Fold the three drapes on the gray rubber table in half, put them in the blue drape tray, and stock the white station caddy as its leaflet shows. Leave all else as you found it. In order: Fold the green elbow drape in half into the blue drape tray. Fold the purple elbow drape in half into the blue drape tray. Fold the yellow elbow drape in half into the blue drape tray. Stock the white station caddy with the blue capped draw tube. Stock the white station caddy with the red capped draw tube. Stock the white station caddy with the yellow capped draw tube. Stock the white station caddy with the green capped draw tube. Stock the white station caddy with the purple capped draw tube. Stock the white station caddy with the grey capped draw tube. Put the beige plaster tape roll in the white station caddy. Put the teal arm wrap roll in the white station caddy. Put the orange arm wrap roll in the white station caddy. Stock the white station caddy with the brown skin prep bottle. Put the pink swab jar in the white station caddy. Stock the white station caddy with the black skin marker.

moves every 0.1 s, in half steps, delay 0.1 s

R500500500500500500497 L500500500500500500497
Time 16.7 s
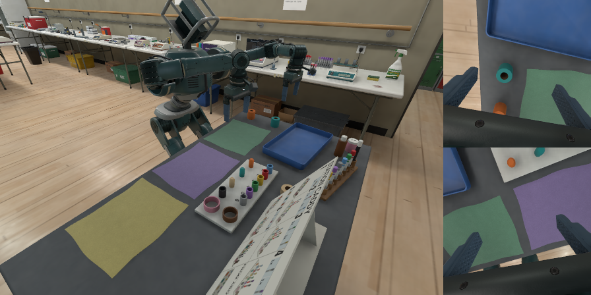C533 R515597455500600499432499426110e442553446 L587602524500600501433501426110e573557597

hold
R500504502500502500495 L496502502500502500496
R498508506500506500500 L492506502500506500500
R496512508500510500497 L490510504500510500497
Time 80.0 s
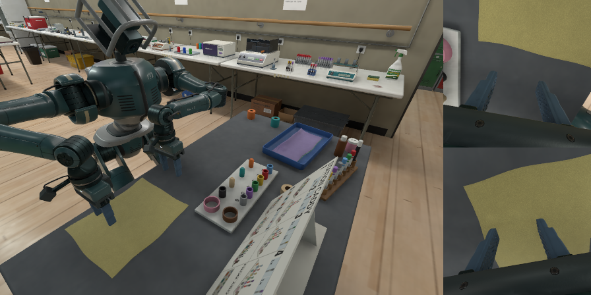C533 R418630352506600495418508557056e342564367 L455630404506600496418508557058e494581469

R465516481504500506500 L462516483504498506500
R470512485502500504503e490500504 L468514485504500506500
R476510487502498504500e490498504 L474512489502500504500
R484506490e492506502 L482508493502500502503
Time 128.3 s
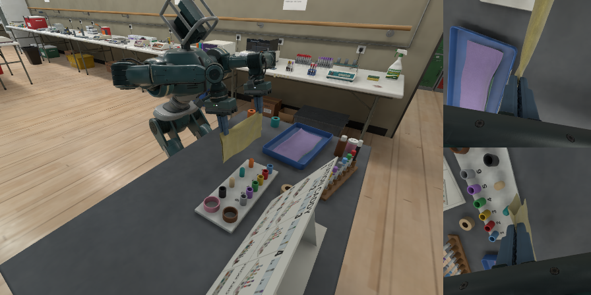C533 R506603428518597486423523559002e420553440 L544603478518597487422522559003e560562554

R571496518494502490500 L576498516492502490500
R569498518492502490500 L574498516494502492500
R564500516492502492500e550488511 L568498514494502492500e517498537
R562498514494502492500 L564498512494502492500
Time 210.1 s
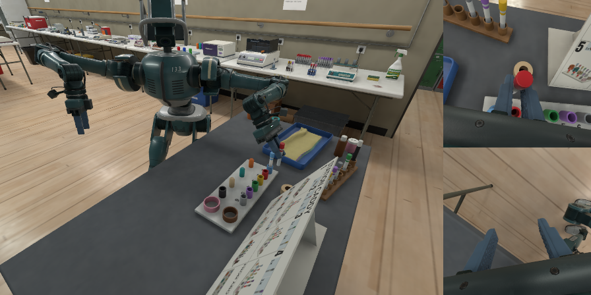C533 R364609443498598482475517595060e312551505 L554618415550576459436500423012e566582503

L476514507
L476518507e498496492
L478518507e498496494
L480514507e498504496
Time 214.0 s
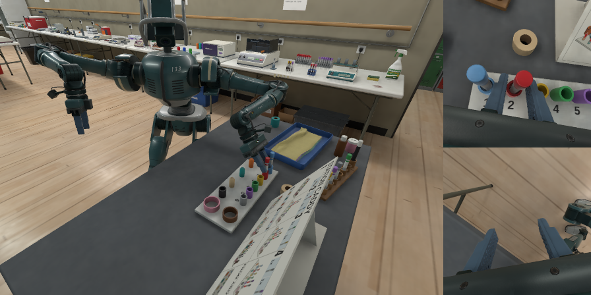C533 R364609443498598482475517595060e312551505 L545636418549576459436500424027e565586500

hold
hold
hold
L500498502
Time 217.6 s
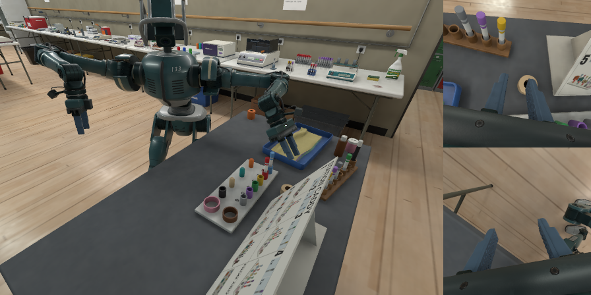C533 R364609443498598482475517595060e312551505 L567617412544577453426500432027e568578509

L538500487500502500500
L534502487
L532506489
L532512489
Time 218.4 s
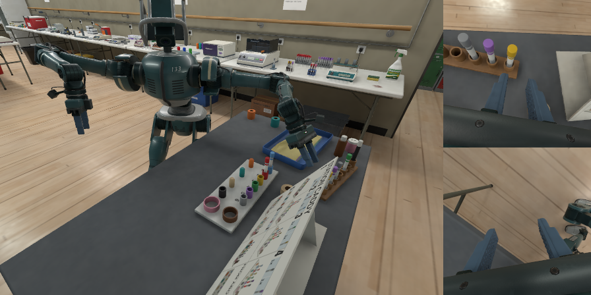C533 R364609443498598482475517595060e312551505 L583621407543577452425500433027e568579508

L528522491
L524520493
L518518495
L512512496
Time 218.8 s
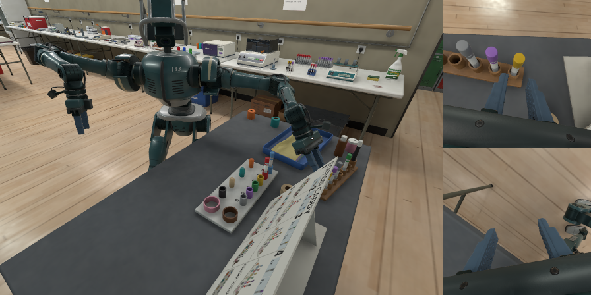C533 R364609443498598482475517595060e312551505 L588626405543577452425500433027e567581506

L508508498
L504504498
hold
hold
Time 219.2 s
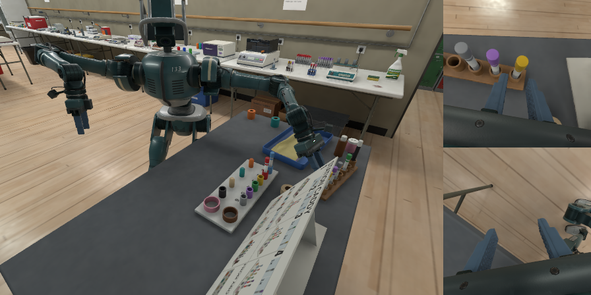C533 R364609443498598482475517595060e312551505 L590628404543577452425500433027e567581506

hold
L500500498
L502502498
L504504496
L504506494
L504508494
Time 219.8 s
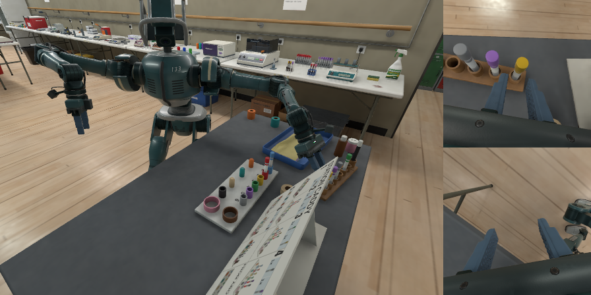C533 R364609443498598482475517595060e312551505 L591628403543577452425500433027e567581505

L504510494
L506510494
L506510494
L506510492
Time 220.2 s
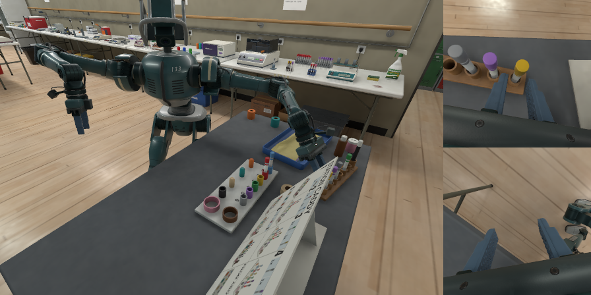C533 R364609443498598482475517595060e312551505 L592630402543577452425500433027e566582504

L506512492
L506514492e498498492
L508514492
L508510492
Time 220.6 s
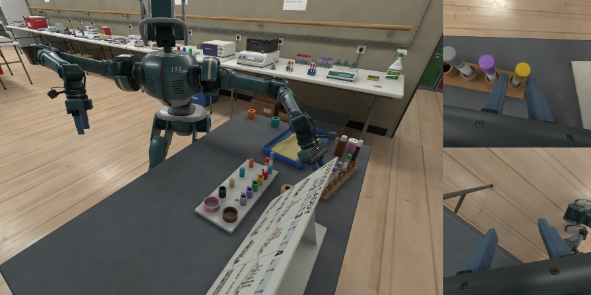C533 R364609443498598482475516595060e312551505 L593633400543577452425500433027e566583502

L506514494
L506512492
L506510494
L502506496
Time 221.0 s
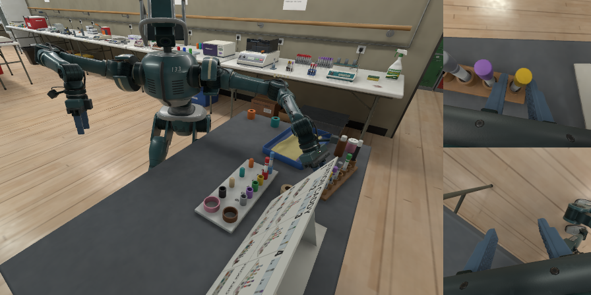C533 R364609443498598482475517595060e312551505 L595636398543577452425500433027e565584500

L502504498
hold
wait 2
L500500500500500500497
hold
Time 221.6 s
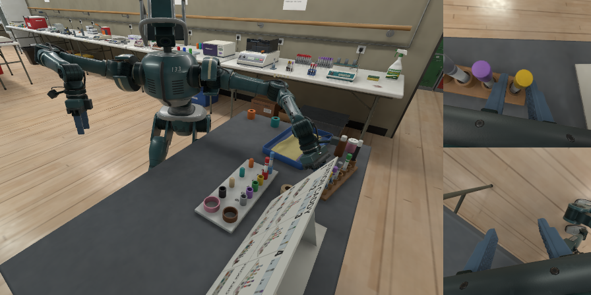C533 R364609443498598482475517595060e312551505 L595637398543577452425500433027e565585499

hold
L500498500500500500497
hold
L500500500500500500497
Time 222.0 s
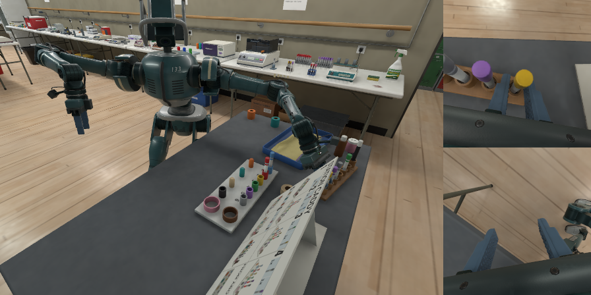C533 R364609443498598482475517595060e312551505 L595637398543577452425500433021e565585499

hold
L500500500500500500497
hold
L500500500500500500497
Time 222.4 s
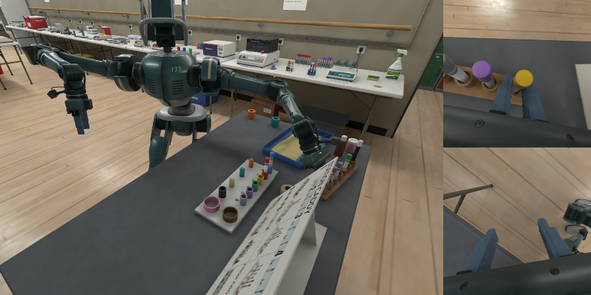C533 R364609443498598482475517595060e312551505 L595637398543577452425500433015e565585499

hold
L500500500500500500497
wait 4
L500498500
L500494500
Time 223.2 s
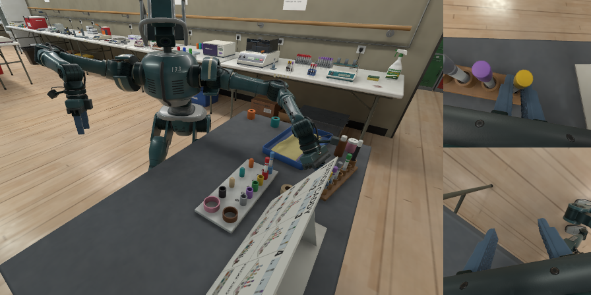C533 R364609443498598482475517595060e312551505 L595637398543577452425500433012e565585499

L500490500
L500486500
L500484500
L500480500
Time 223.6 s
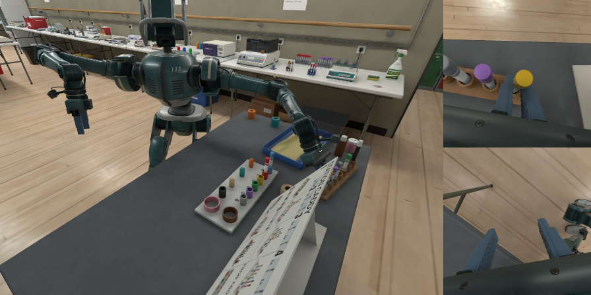C533 R364609443498598482475517595060e312551505 L595634398543577452425500433012e565584499

L500478500
L500478500
L500478500
L498478500
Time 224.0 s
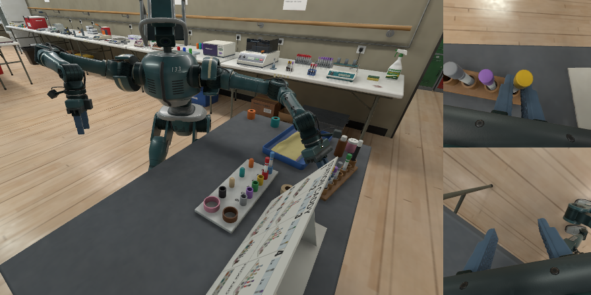C533 R364609443498598482475517595060e312551505 L595629398543577452425500433012e565583500

L494478504
L490476508
L484474514
L478474515
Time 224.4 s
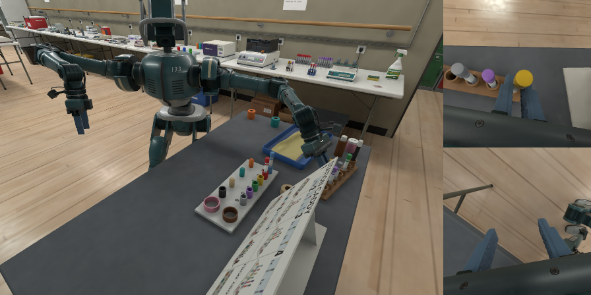C533 R364609443498598482475517595060e312551505 L593624399543577452425500433012e566582501

L475478517
L473484519
L469490517
L466494513500498500500
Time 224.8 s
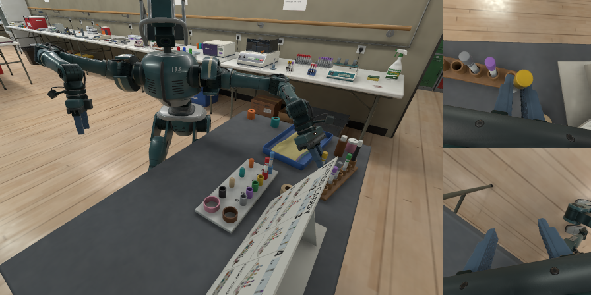C533 R364609443498598482475517595060e312551505 L588620403543577452425500433012e567580505

L462496509500496500500
L456498507500494500500
L448498504500494500500
L444498500500494500500
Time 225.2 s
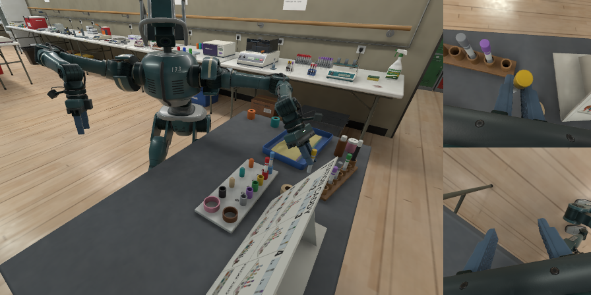C533 R364609443498598482475517595060e312551505 L578619406545576454428500431012e567580506

L444498498500494502500
L444496498500492502500
L442498498502492500500
L444498498502494500500
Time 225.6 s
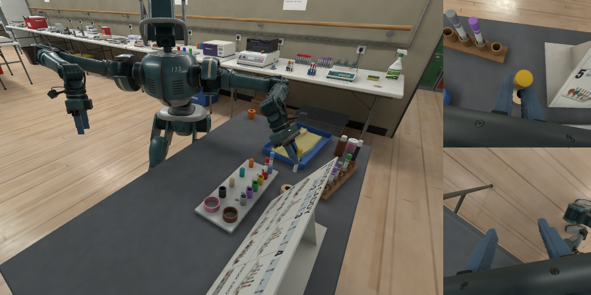C533 R364609443498598482475517595060e312551505 L566618406547577456432500427012e566581502

L448500498500494500500
L452500501500494500500
L458500501500496500500
L464500503e494498486
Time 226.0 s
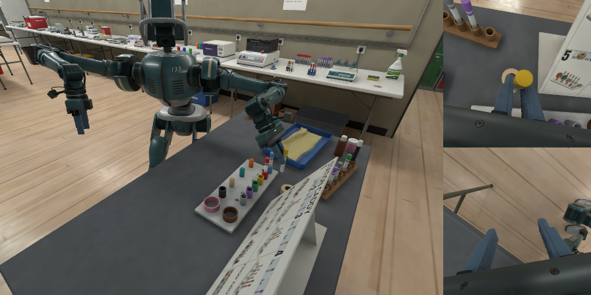C533 R364609443498598482475517595060e312551505 L555618406549577458435500424012e563584496

L468502505
L472504507
L474510507
L474512507
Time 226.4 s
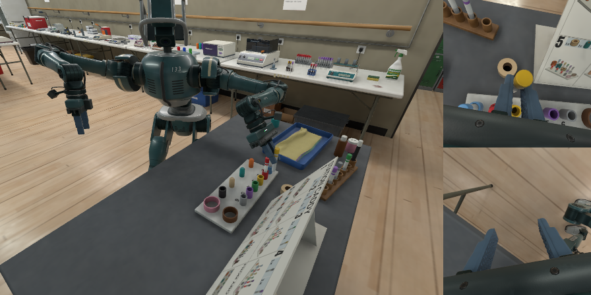C533 R364609443498598482475517595060e312551505 L548618407549576458435500424012e562584493

L474514507
L476516507
L480518507
L482518505
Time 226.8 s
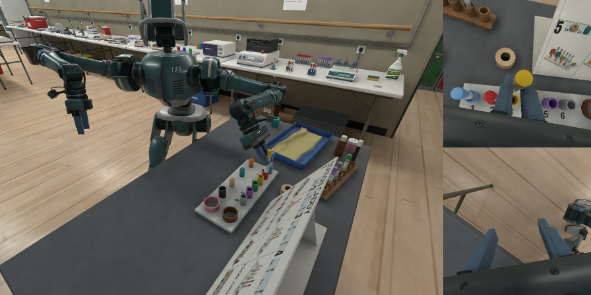C533 R364609443498598482475517595060e312551505 L542621409549576458435500424012e562585492

L484516506
L486512504
L490510504
L494506502
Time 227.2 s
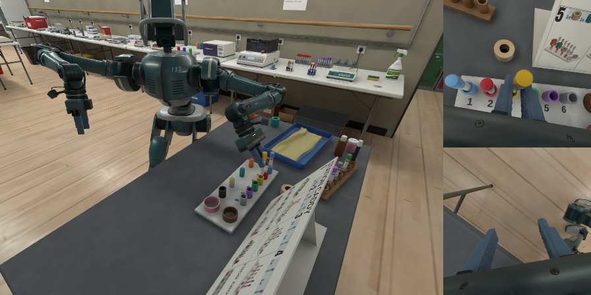C533 R364609443498598482475517595060e312551505 L539625410549577458435500424012e561586491

hold
L500502500
hold
hold
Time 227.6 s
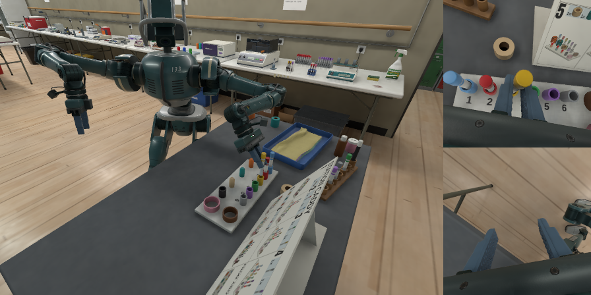C533 R364609443498598482475517595060e312551505 L538625410549577458435500424012e561587490

hold
L500502500
L500506500
L502510500
L502510500
L500512500
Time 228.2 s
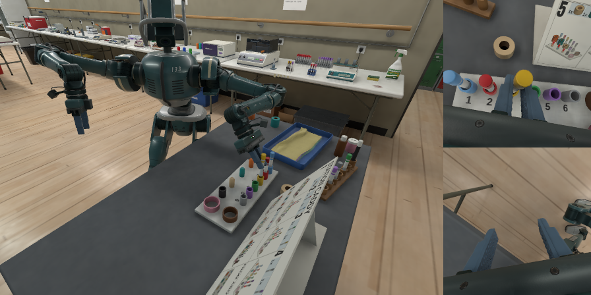C533 R364609443498598482475517595060e312551505 L538627410549577458435500424012e561587490

L500514500
L500516500
L500516500
L500516500
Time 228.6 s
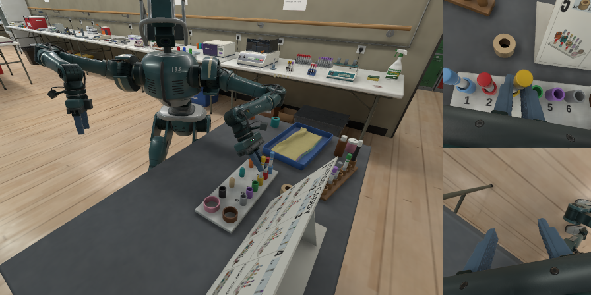C533 R364609443498598482475517595060e312551505 L539630410549577458435500424012e561588491

L500514500
L500514500
L498512500
L500510500
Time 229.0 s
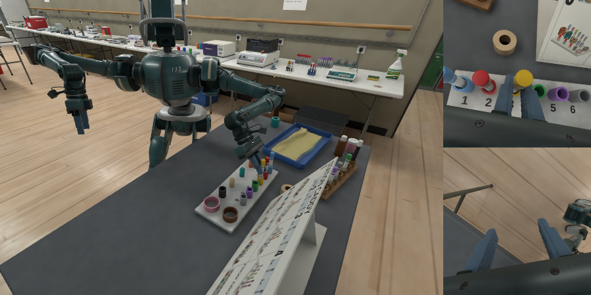C533 R364609443498598482475517595060e312551505 L539633410549577458435500424012e561589491

L500508500
L500508500
L500508500
L500506500
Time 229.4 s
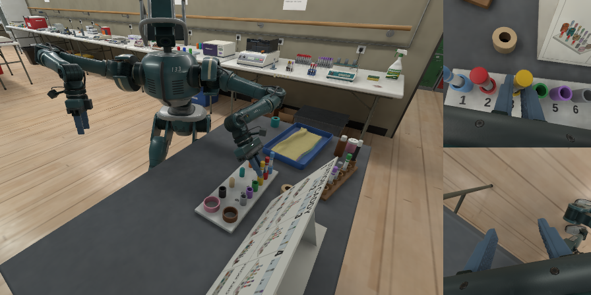C533 R364609443498598482475517595060e312551505 L539635410549577458435500424012e560589491

L500504500
hold
L500502500
hold
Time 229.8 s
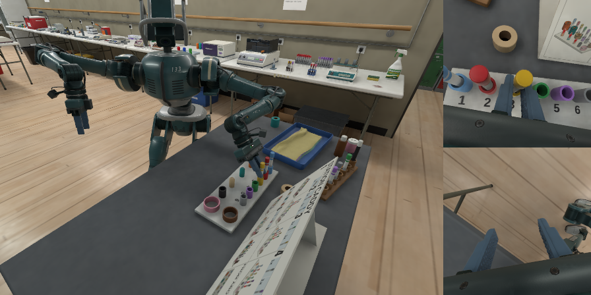C533 R364609443498598482475517595060e312551505 L539636410549577458435500424012e560590491

hold
L500500500500500500515
hold
L500498500
